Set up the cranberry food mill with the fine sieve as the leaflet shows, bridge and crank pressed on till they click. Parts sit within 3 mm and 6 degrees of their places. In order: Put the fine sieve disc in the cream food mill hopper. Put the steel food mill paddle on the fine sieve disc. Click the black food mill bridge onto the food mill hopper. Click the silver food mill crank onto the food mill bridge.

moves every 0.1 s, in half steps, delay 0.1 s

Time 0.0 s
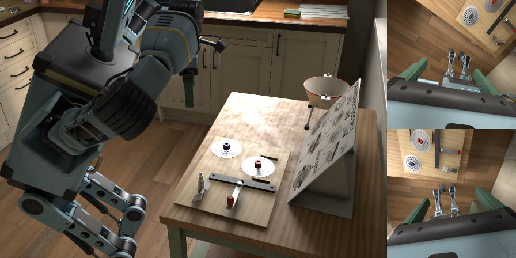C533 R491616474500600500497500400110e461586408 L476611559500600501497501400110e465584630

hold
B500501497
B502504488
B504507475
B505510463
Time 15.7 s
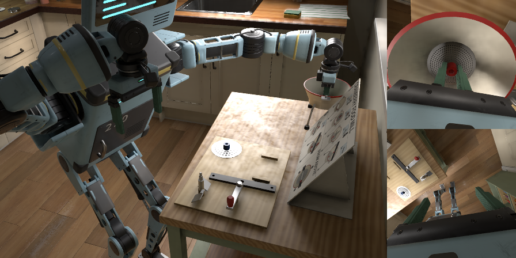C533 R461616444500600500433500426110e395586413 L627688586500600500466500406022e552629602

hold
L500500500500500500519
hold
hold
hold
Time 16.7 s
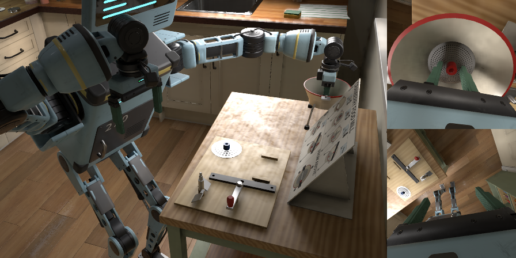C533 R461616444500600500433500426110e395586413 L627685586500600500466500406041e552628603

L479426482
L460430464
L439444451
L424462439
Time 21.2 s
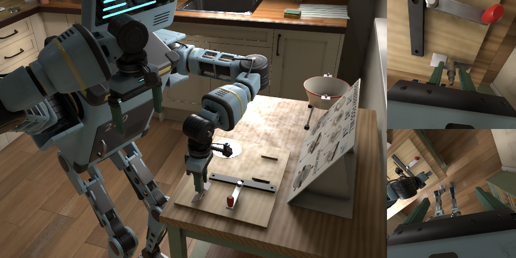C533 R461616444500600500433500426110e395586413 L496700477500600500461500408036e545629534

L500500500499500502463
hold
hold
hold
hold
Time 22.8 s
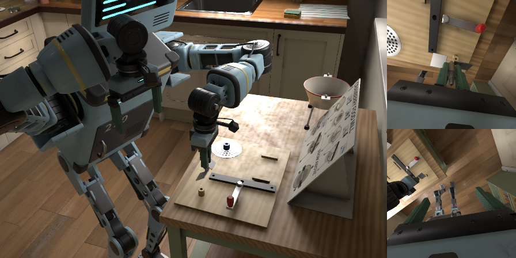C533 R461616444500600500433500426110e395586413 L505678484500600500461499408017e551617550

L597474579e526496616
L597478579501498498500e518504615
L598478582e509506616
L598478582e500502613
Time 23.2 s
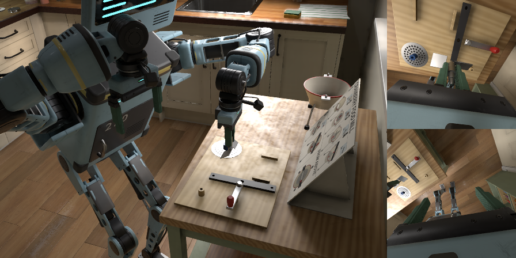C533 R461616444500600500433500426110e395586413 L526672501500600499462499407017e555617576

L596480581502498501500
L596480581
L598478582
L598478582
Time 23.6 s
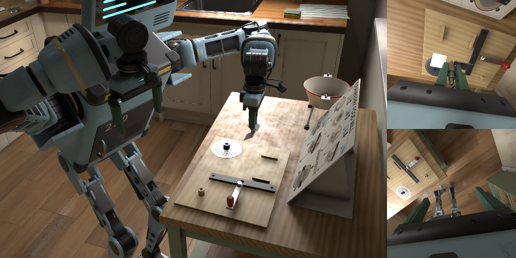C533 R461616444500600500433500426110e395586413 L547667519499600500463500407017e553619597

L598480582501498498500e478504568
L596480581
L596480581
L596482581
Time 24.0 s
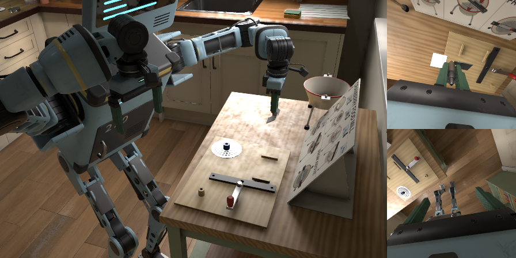C533 R461616444500600500433500426110e395586413 L568663536500600500464500407017e548621611

L598486582
L599486580501498498500e491500518
L597490579e494496511
L599492580e500496500
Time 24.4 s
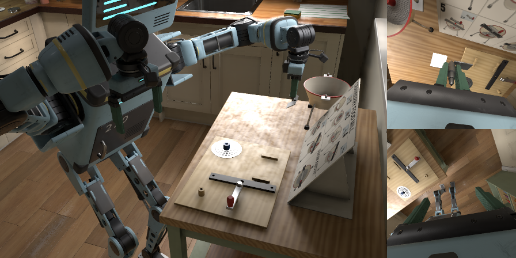C533 R461616444500600500433500426110e395586413 L589660554500600500464500407017e546622616

L598494582e506496489
L599494580501498498500e509492480
L596496577
L589498572
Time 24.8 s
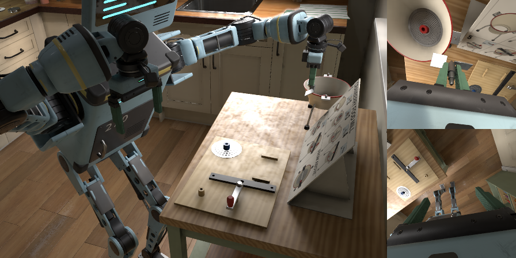C533 R461616444500600500433500426110e395586413 L609659571499600499465499406017e548621612

L576500561
L563500548
L546500531503498499500
L527500518
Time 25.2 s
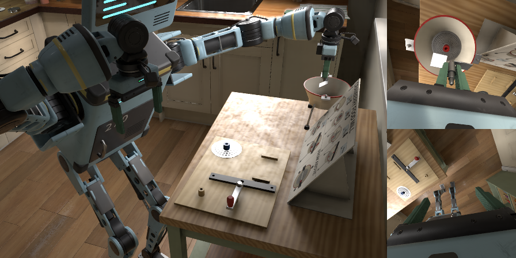C533 R461616444500600500433500426110e395586413 L625659584500600499465499406017e552619601

L514500507
hold
hold
hold
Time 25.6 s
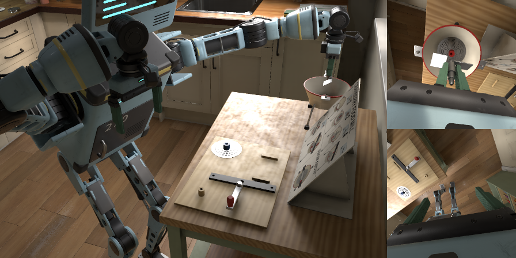C533 R461616444500600500433500426110e395586413 L627659586500600501466500406017e552618597

hold
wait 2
L499516497
L499534497498500499500
L500554500
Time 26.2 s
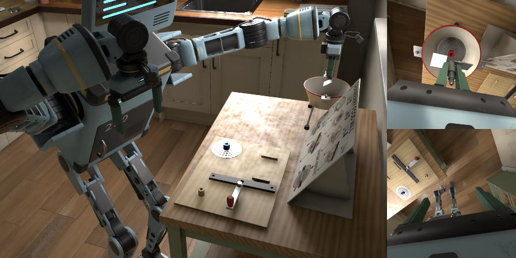C533 R461616444500600500433500426110e395586413 L627661585500600501466501406017e552620599

L500562500
L500556500
L500542500
L500532500
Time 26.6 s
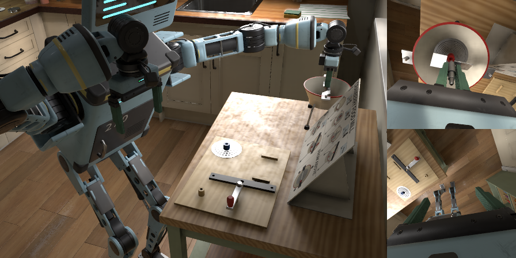C533 R461616444500600500433500426110e395586413 L627673586500600500466500406017e552625602

L500528500e501506503
L500526500e499500504
L500520500e502502501
L500510500
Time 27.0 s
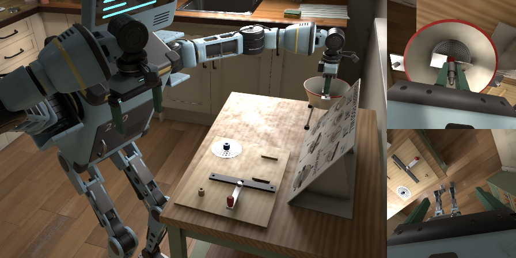C533 R461616444500600500433500426110e395586413 L627680586500600500466500406017e552627603

hold
hold
hold
L500502500500500500518
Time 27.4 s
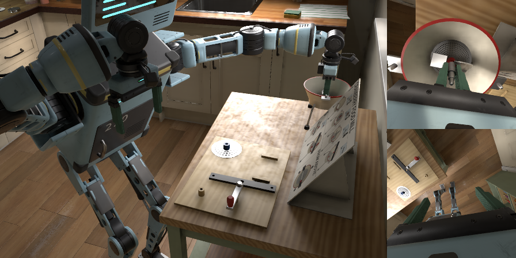C533 R461616444500600500433500426110e395586413 L627680585500600500466500406017e552627603

hold
hold
hold
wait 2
L500480500
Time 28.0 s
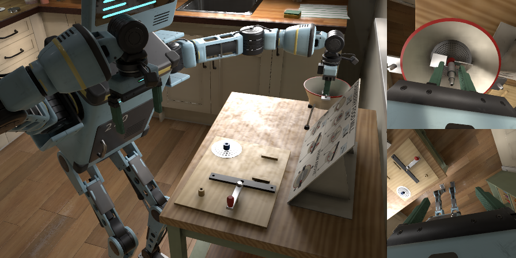C533 R461616444500600500433500426110e395586413 L627680585500600500466500406035e552627603

L500458500
L497432497
L492410493
L481396482
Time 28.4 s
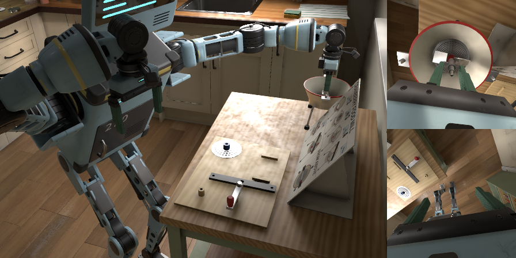C533 R461616444500600500433500426110e395586413 L627670585500600500466500406035e552622602

L465396468
L447424451
L434454436e485492535
L423482425499502502500e488500534
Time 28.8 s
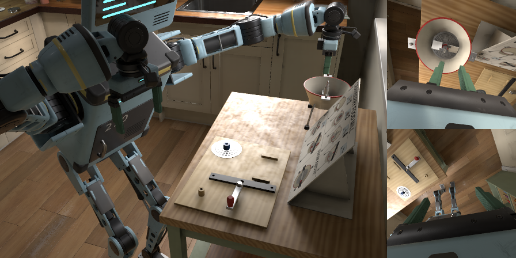C533 R461616444500600500433500426110e395586413 L618651577501600500466500406035e549617607

L415500418e487508531
L410514414e493510521
L408522414e495512513
L410528414e499506504
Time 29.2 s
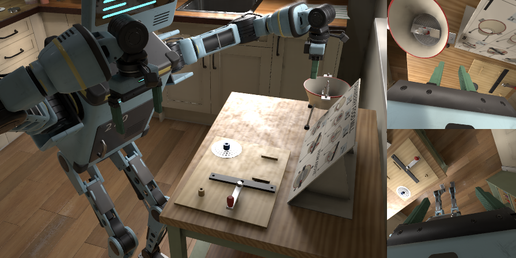C533 R461616444500600500433500426110e395586413 L600651560501600500465500406035e547619612

L410534414
L412540415499502502500
L412544415
L412546415
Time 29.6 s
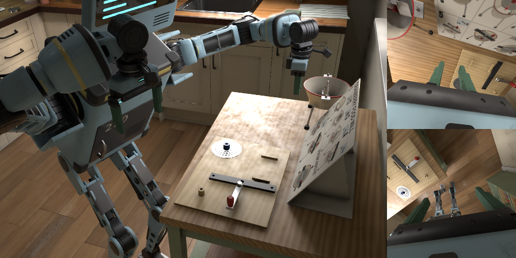C533 R461616444500600500433500426110e395586413 L581658542501600500464501407035e549620609

L412546415
L413546416e518498451
L413546416e517492440
L412546415499502502500
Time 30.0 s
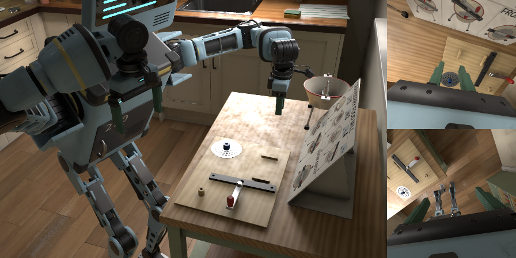C533 R461616444500600500433500426110e395586413 L562667524501600500464500407035e552620599

L413546418
L413544418
L413546418
L418548422e504508406
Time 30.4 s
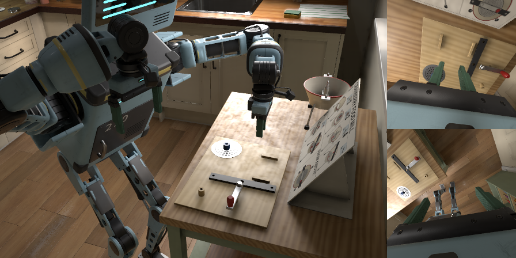C533 R461616444500600500433500426110e395586413 L543677507501600500464500407035e556622580

L422550427e498508406
L436550441
L452550455
L472540471
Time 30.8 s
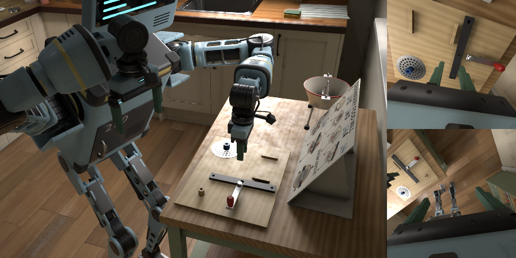C533 R461616444500600500433500426110e395586413 L528687493500600500464500407035e555625563

L486534486500502500500
L495520496
hold
L500500500
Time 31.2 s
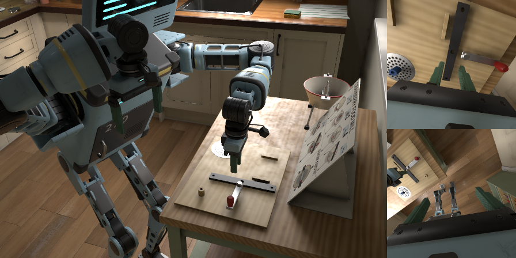C533 R461616444500600500433500426110e395586413 L525693490500600500463500407035e554627560

hold
hold
L500500500500500500512
hold
hold
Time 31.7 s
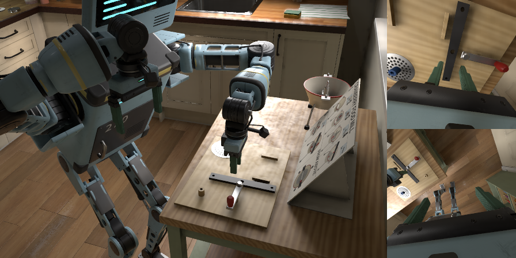C533 R461616444500600500433500426110e395586413 L525693490500600500463500407047e554627560

hold
L500506500
L497524501
L497544503500498500500
L497556503
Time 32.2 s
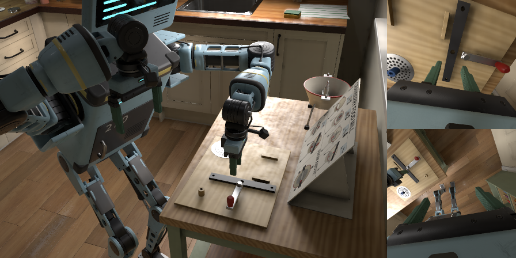C533 R461616444500600500433500426110e395586413 L525697490500600500463500407047e554630560

L497556501e499526497
L499546502e498518495
L500530500e499512497
L500516500e500506500
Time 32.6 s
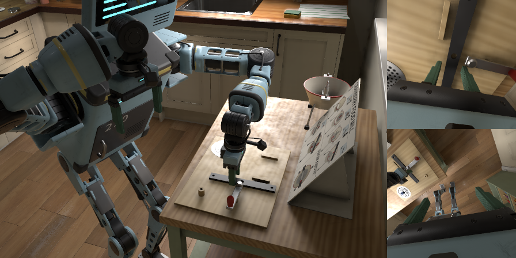C533 R461616444500600500433500426110e395586413 L524707490500600500464500407047e554635559

hold
hold
L500500500500500500460
L500500500500500500460
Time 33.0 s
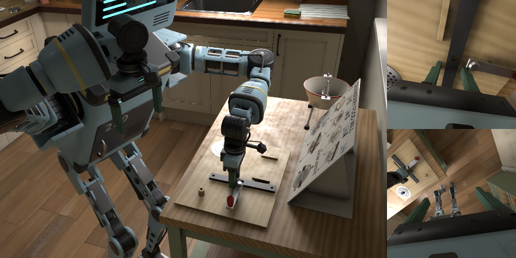C533 R461616444500600500433500426110e395586413 L524709490500600500463500407047e554635559

L500498500500500500460
L500498500500500500471
hold
hold
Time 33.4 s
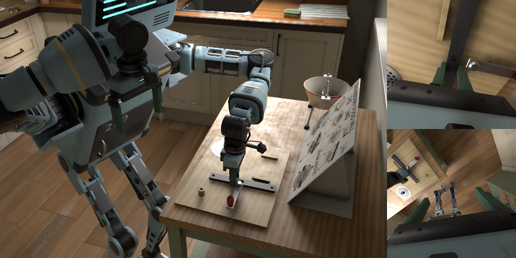C533 R461616444500600500433500426110e395586413 L524708490500600500464500407027e554635559

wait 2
L500480500
L501456503500502500500
L512434513500508500500
L527422527500518500500
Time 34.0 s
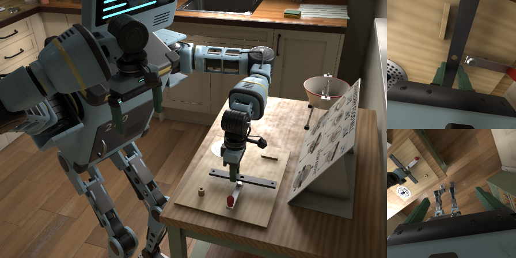C533 R461616444500600500433500426110e395586413 L525700491500600500461500408027e555631561

L551424548500528500500
L572438571502534501500e505466591
L583454583502534501500
L587460584500536500500
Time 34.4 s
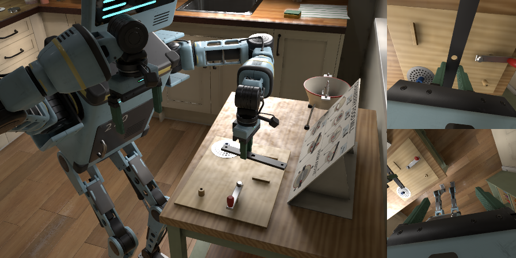C533 R461616444500600500433500426110e395586413 L539686505500600500441500419027e556624580

L588464587500536500500
L588464585501536498500
L588466585503536499500e482494579
L587464584503536499500e479494571
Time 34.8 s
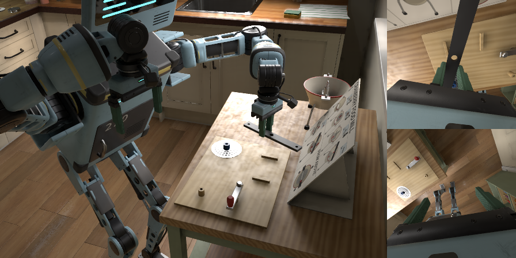C533 R461616444500600500433500426110e395586413 L558679523500600500422499438027e552624600

L586464586501536498500e477500564
L588464587501538498500e478502556
L588466587501538498500e480500544
L587468584500536500500e483498534
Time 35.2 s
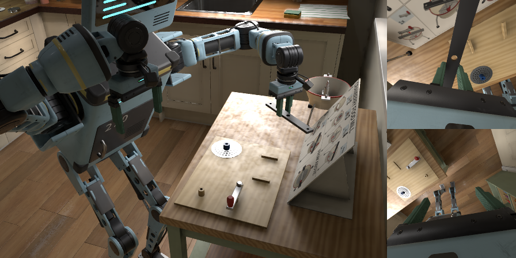C533 R461616444500600500433500426110e395586413 L577671541500600500408500462027e548624612

L588472585500536500500
L590474587501538498500
L590478587501536498500
L590482587501536498500
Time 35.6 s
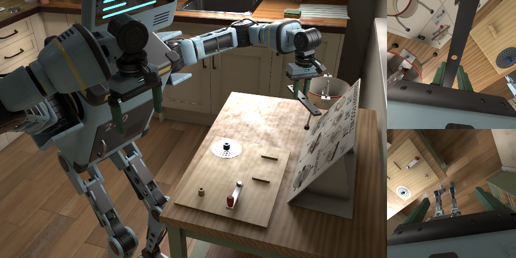C533 R461616444500600500433500426110e395586413 L596665560499600499401499487027e545624617

L588486585503538499500
L588490585503536497500e510488478
L584494579501534496500e513486471
L579496575501532498500e515486459
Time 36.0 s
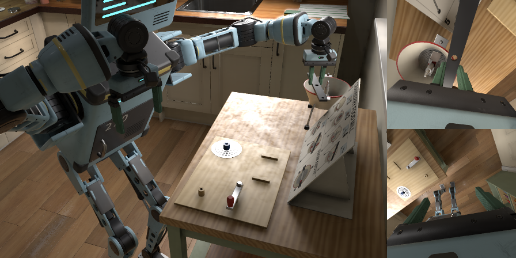C533 R461616444500600500433500426110e395586413 L615663579499600499401499514027e547622613

L569498563501528498500
L558498551501522496500
L546502538503518497500
L529502525503512499500
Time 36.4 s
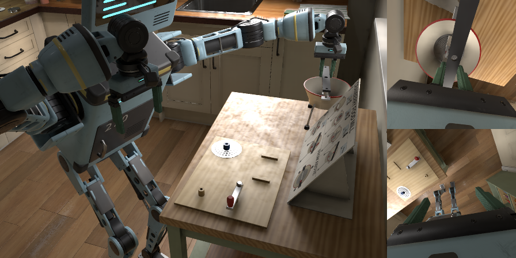C533 R461616444500600500433500426110e395586413 L627663591500600499405500531027e552620600

L515500512503506499500
L508500503
hold
hold
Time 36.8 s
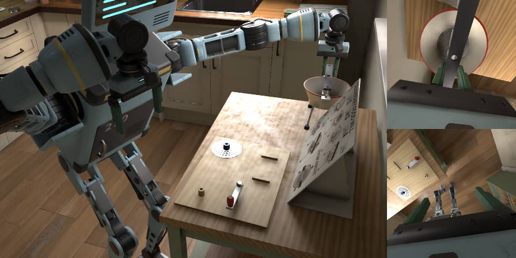C533 R461616444500600500433500426110e395586413 L629663592500600500406500533027e553619595

hold
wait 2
L501516498498500499500
L499530497
L500534500
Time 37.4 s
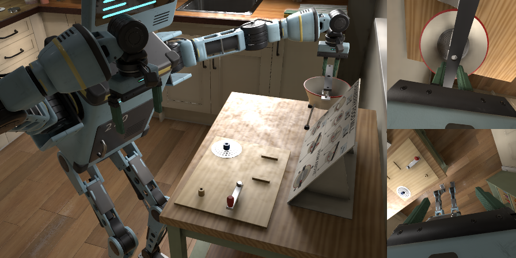C533 R461616444500600500433500426110e395586413 L630664592500600500406500533027e553620596

L500530500
L500528500
L500526500
L500524500
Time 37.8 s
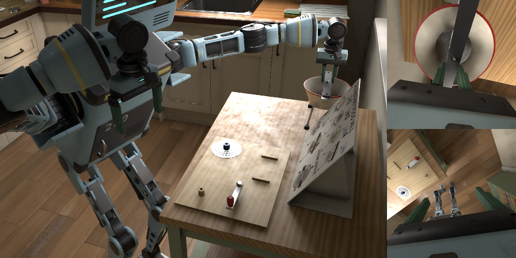C533 R461616444500600500433500426110e395586413 L629672592500600500406500533027e553624599

L500526500
L502528501
L500524500
L500514500
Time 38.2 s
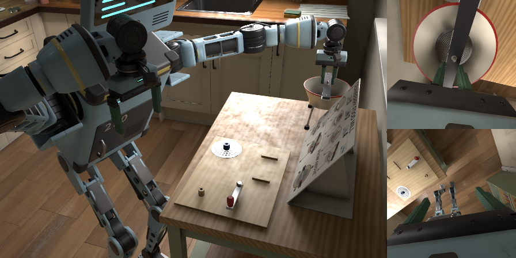C533 R460616444500600500433500426110e395586413 L629672592501600499406502533027e553624599

L499504502
L500498500
L500494500
L500492500
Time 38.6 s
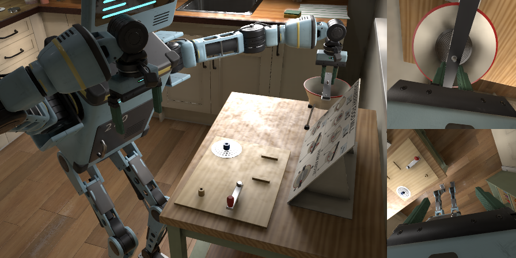C533 R461616444500600500433500426110e395586413 L629672592501600499406501534027e552624600

hold
hold
hold
hold
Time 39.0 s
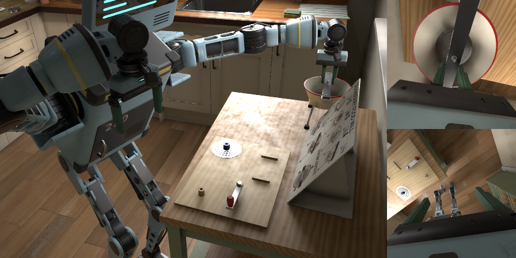C533 R461616444500600500433500426110e395586413 L630672592501600500406501534027e553624599

L498496499
L498500499500500500519
hold
hold
hold
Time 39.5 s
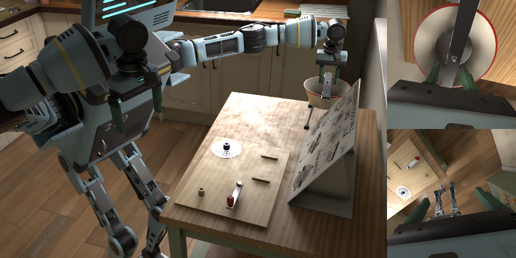C533 R461616444500600500433500426110e395586413 L630672592501600499406501534046e553624600

hold
hold
L498482499499500502496
L496462494
L479452475
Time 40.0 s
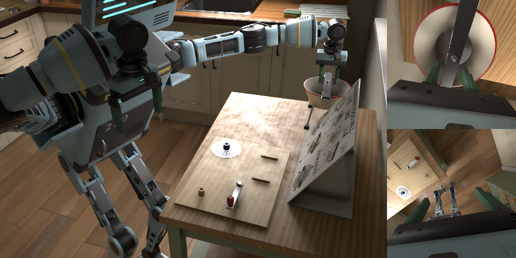C533 R461616444500600500433500426110e395586413 L629669592500600499406500534042e553622598

L462452459e479482552
L448458443
L437470426502502501500
L429480415
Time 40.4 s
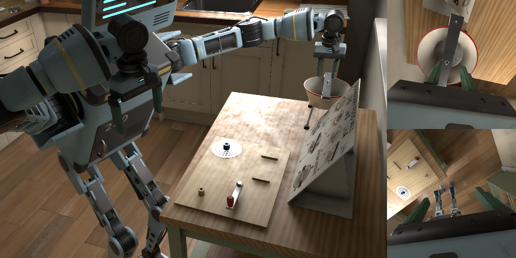C533 R461616444500600500433500426110e395586413 L621660582501600500406501534042e549620609

L421490408
L417500404
L417508404499502502500e496500505
L417514404
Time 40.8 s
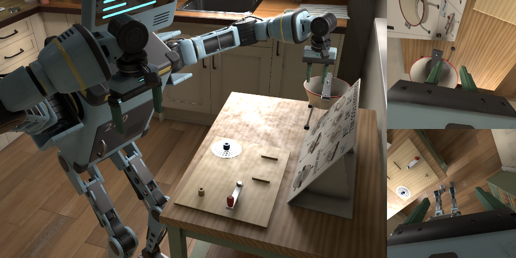C533 R461616444500600500433500426110e395586413 L604658562501600500406501535042e548621612

L418518403
L420526403
L419530405497502501500e513500469
L419532405e513494464
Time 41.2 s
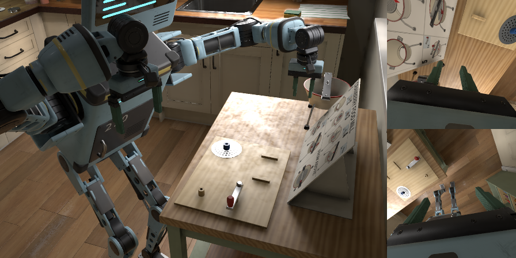C533 R461616444500600500433500426110e395586413 L589662545501600501407501535042e549621609

L419534407499502502500
L419536407
L421534406
L421534406e516500427
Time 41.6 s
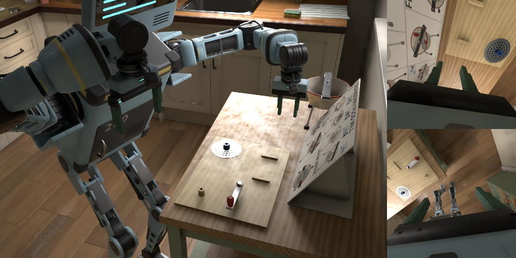C533 R461616444500600500433500426110e395586413 L571669525501600500407500537042e552621599

L421536408e513498422
L422536408500502500500e509502416
L422534408e506508407
L421534408497502501500e500510404
